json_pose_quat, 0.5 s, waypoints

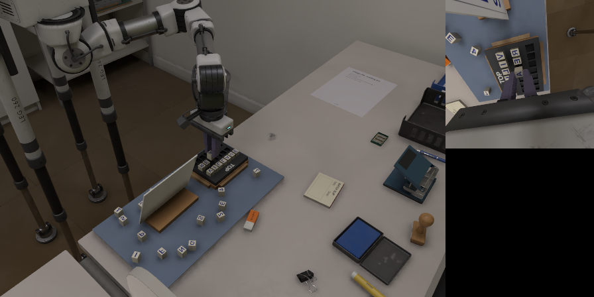R 689 70 828, 0 0 -100, -100 9 0, 15. Camera 1153 -535 1494, -44 62 -65, 81 58 1
{"arm": {"position": [0.689, 0.070, 0.828], "rotation": [0.001, 0.674, -0.739, 0.002], "gripper": 0.015}}

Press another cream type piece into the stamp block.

{"arm": {"position": [0.689, 0.069, 0.809], "gripper": 0.000}}
